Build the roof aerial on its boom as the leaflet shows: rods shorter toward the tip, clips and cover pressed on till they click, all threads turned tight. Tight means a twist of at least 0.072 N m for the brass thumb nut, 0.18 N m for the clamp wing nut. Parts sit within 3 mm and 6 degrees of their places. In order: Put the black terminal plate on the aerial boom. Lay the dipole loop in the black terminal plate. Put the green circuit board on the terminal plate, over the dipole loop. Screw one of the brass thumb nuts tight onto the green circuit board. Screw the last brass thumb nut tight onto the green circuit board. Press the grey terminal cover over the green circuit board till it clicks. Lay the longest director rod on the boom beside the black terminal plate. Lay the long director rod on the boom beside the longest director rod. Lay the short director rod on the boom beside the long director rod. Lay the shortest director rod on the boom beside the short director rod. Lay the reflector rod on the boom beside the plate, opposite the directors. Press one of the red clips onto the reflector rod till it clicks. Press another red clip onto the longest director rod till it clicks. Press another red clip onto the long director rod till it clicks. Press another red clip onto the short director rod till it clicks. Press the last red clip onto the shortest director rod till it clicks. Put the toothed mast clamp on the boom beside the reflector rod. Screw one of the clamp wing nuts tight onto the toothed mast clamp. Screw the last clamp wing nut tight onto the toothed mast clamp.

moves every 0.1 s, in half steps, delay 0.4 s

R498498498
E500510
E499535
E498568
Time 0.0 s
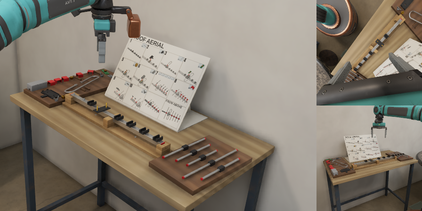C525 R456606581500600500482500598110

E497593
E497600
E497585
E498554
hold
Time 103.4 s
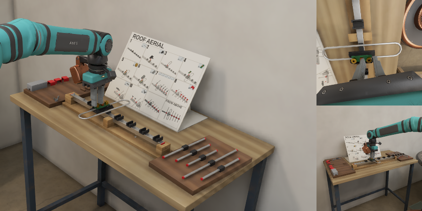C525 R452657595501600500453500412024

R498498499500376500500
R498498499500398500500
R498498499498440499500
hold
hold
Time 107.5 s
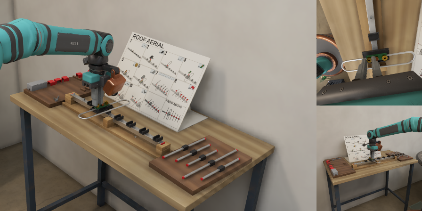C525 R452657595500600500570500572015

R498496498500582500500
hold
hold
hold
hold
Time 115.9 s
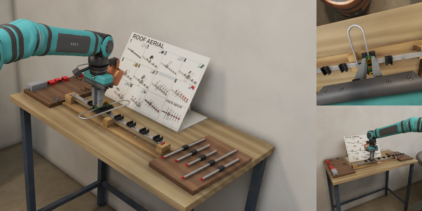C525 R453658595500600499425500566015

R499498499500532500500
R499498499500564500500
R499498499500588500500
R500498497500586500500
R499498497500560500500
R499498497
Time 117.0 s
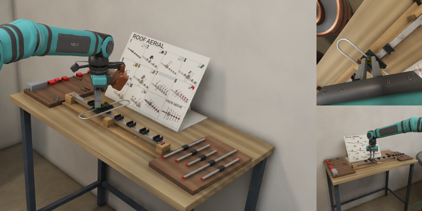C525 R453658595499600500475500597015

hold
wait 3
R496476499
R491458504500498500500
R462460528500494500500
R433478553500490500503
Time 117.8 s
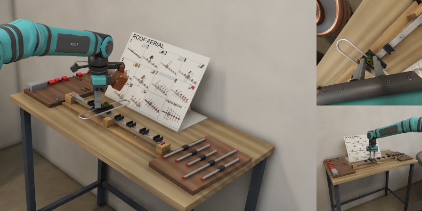C525 R453659595500600500476500597023

R406494575500482500500
R396498583500476500507
R389496587500472500500
R390498588499470502508
R388498588501470503500
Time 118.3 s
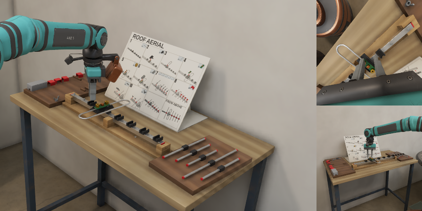C525 R445653601500600500472500596026

R389498587501472503508
R388496588502472501500
R388498588502472501500
R390498589502470501500
R390500589502470501500
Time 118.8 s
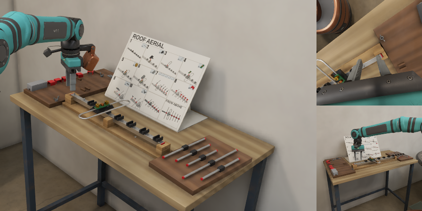C525 R421653622500600499451501587049

R390506589502472501500
R393514584502472501500
R410530569501480501500
R433546551501486501500
R462550529
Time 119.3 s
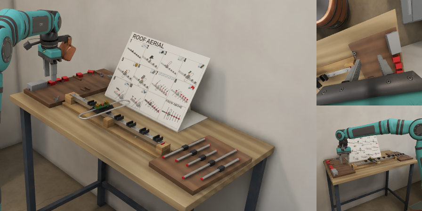C525 R396653642501600499433501574049

R484546512
R496526501
R497512497500500500500
hold
R499498498
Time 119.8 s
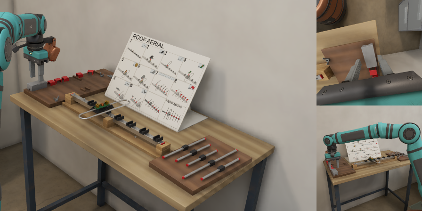C525 R380662655500600500424500565049

hold
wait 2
R500506497
R502514499
R502518499
R499516498
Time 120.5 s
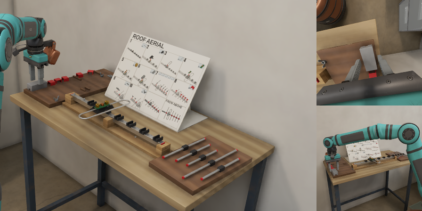C525 R380665655500600500424500565049

hold
hold
hold
R499496498500500500475
hold
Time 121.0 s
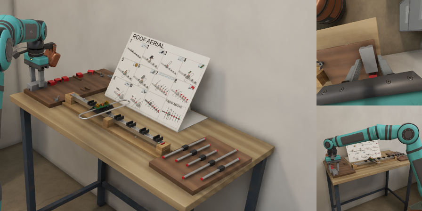C525 R380668655500600499424500565049

hold
hold
hold
hold
R502476496
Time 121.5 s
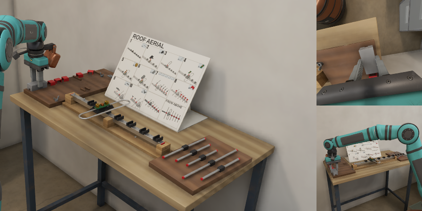C525 R380668655500600499424500565036

R505452493
R521424482
R542416466
R569422446
R591438430502502499500
R603462420
R608478417500502500500
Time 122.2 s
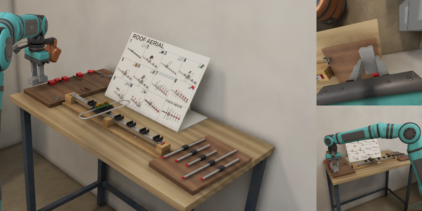C525 R382660654500600499424500565035

R611490414500502500500
R612494416
R612496415
R612498415500502497500
R612498415
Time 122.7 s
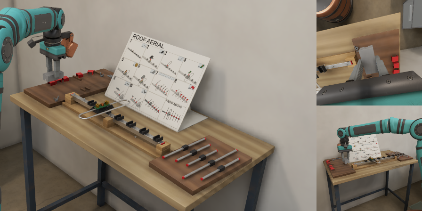C525 R404649638499600500425499566035

R611498414
R612498415499502499500
R611498417
R600500423
R587502432
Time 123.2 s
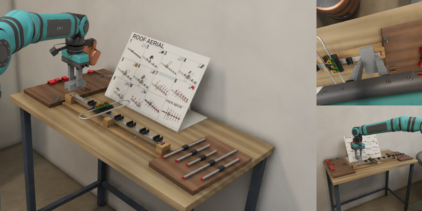C525 R430649619500600501426499567035

R562508452
R540514469
R518512487
hold
R500498497
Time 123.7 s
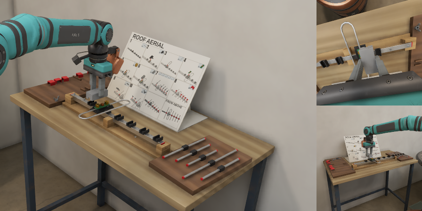C525 R453650602499600501426499568035

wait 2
R499498499
R497502497
R499506496500502500500
R499508496
R499510499
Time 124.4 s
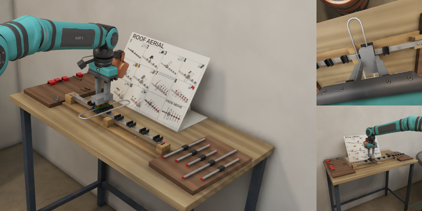C525 R456652599500600500426500567035

R499510499
R499512499
R499510499
R499510499
R499510499
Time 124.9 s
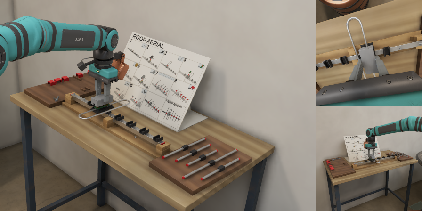C525 R456654599500600500427500568035

R497510497
R497510497
R499510499
R499512499
R499514499
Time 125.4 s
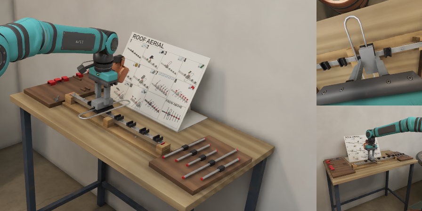C525 R456657599500600500427500568035

R499518499
R499520499
hold
hold
R500512497
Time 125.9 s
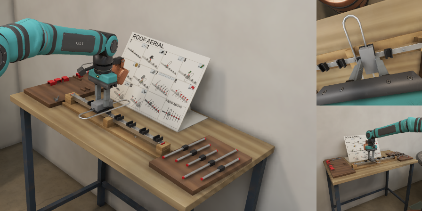C525 R456658599500600500427500568035

R499504499
R499500499
R499496499
hold
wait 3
R497494497503500500500
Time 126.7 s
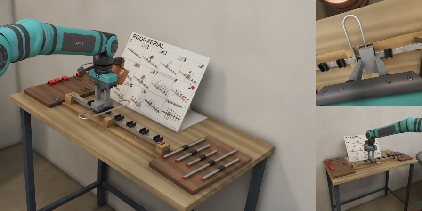C525 R456659599500600500427500568035

hold
R499492499
R499494499
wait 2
R499496499500500500510
R499496499500500500509
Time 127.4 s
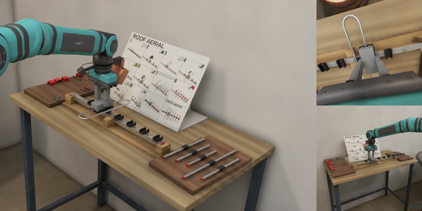C525 R456658599500600501427500568035

hold
hold
hold
hold
R499472496
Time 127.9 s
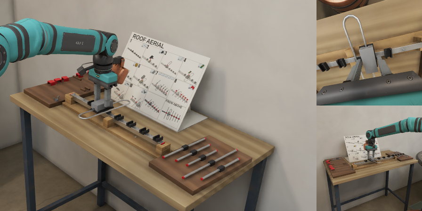C525 R456658599500600501427500568044

R506448492
R537444469
R574460442500502500495
R605480419
R615488409500502500487
R620494406499502499500
R621496404499504499491
R622498405
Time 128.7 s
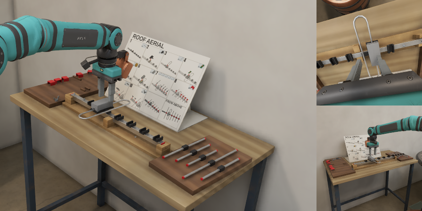C525 R462650595500600501427499568043

R622498404499502499495
R623500405499502499500
R624502403499504499500
R622510404
R617522408
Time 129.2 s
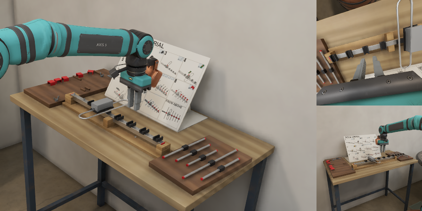C525 R490649574499600501429499570021

R600546421499502499500
R577564438
R545568463
R519556483
R503534494
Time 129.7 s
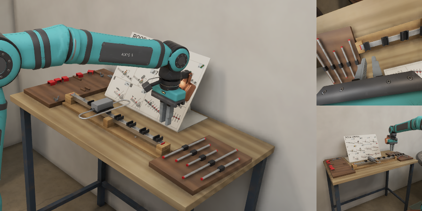C525 R517651553499600501430499571016

hold
hold
hold
R501512499500500497500
R503526500
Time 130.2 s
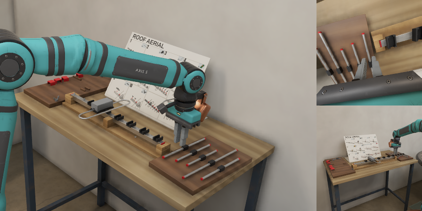C525 R528664545499600500431499572016

R503532500
R501528499
hold
R497506497
hold
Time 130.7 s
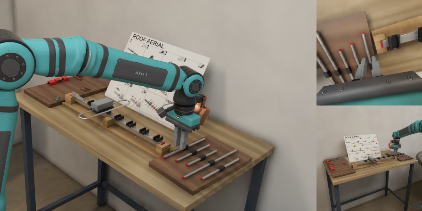C525 R528668545500600500431500572016

R497498497500502500484
hold
R499496499500500500500
hold
hold
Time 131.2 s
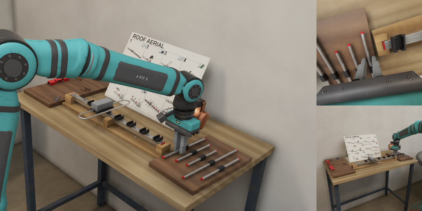C525 R528671545501600500431500572016

hold
hold
hold
hold
hold
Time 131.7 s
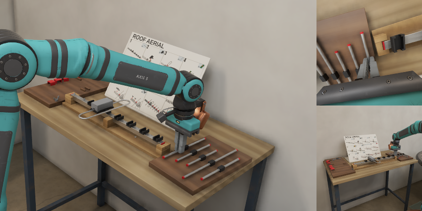C525 R528671545500600500431501572007

R499474499
R494448500
R479418508
R458404521500498500500
R427412538
R402430553500496500500
R382456561
R375474565501496501500
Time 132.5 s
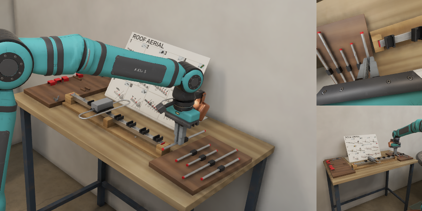C525 R526661546501600500431501572007

R373490565
R372496567501496501500
R371504568501496501500
R373508568501496501500
R386520560
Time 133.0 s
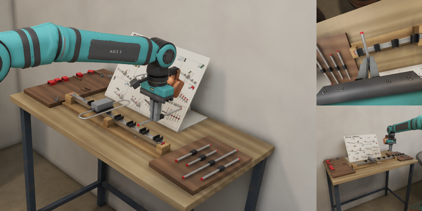C525 R503649559501600499429501570007

R404528550501498501500
R435536533
R464538517
R488528505
hold
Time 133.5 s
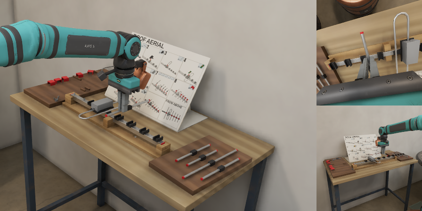C525 R475652574501600499427501568007

R499500499
hold
hold
hold
R499500499
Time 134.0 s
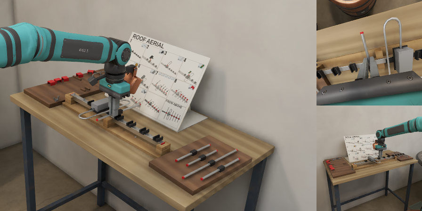C525 R469658578500600500427500568007

R499504499
R499506499
R499508499
R499508499
R497508497
R497508497
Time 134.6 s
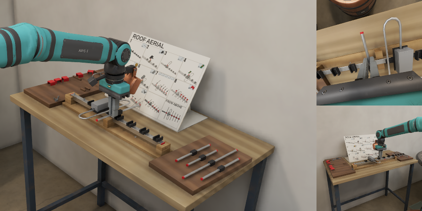C525 R469659578500600500427500568007

R497508497
R499508499
R499508499
hold
hold
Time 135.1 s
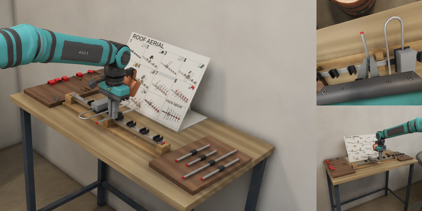C525 R469661578500600500427500568007

hold
R500498497500500500510
hold
hold
hold
hold
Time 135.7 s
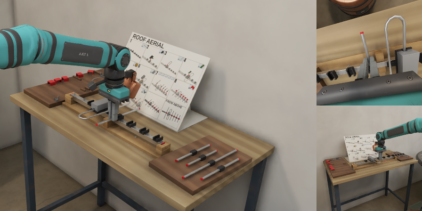C525 R469663578500600500427500568007

hold
R500474497
R507454490
R539456469
R576478443
R605494425
R616498417500502500500
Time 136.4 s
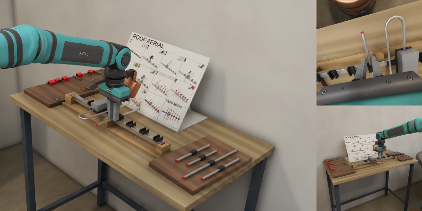C525 R469661578500600500427500568017

R619498411
R622498411500502500500
R621498410499502499500
R623498411499502499500
R621498412499502499500
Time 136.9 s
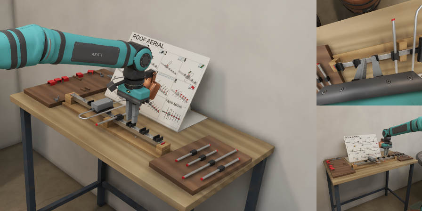C525 R489657564500600500427500569017

R622498410499502499500
R622498410499504499500
R621500409
R621502412
R620506414499502499500
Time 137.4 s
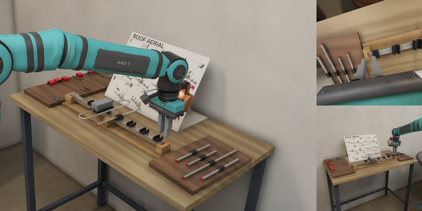C525 R517657544499600501428499570017

R610514420
R594524430
R562534454
R531538477
R507528493
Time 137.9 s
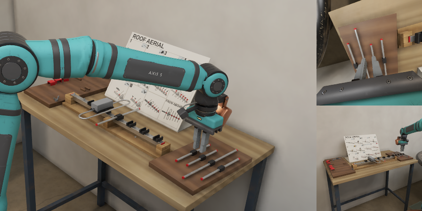C525 R544657525499600500430499571017

R499512499
hold
hold
hold
hold
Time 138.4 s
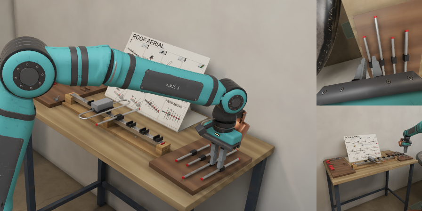C525 R555665517499600500430500571017

R500512500501502499500
R500526500
R501532499
R499528499
R499516499
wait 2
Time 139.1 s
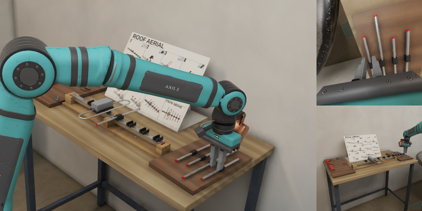C525 R555667517500600500431500572017

R499498499500500500484
hold
hold
hold
hold
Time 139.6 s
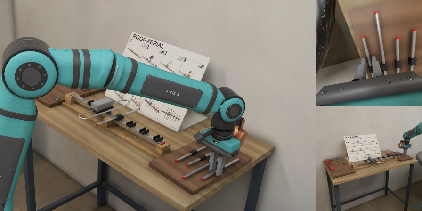C525 R555671517500600500431500572017

hold
R497472500
R490444504
R471412516
R447400532
R419410552500498500500
R395432568
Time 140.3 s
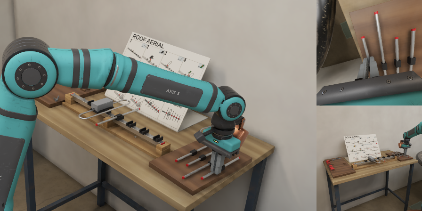C525 R555669517500600500431500572007

R378462580
R374480583501496501500
R372492585
R372496584501496501500
R369498584
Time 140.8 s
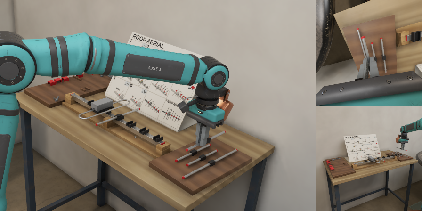C525 R539651528501600500430501571007

R368500585501498501500
R369502586501498501500
R371508583501496501500
R381518575
R398528567
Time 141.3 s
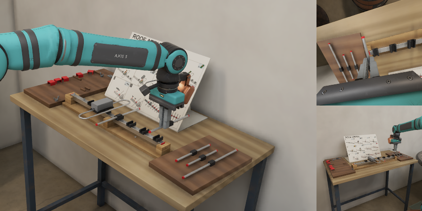C525 R510649547501600500428501570007

R429538544
R461540526
R483530508
hold
hold
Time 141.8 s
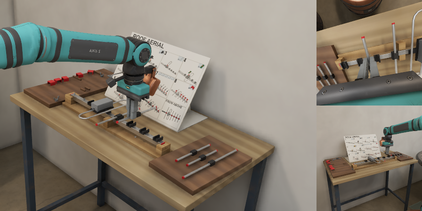C525 R484653565501600500427501568007

R499498499
hold
hold
R500500497
R500504497500498500500
R499506499
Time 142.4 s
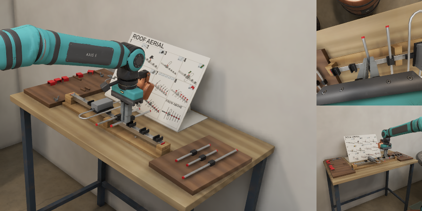C525 R481658567500600500427500568007

R497508497
R497508497
R497508497
R499508499
R499508499
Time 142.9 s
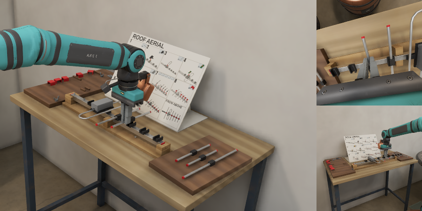C525 R481659567500600500426500568007

R499508499
R499508499
hold
hold
hold
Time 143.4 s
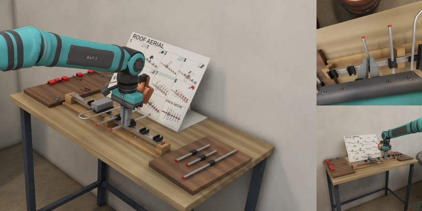C525 R481662567500600500426500568007

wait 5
R499498499500500500510
hold
hold
hold
hold
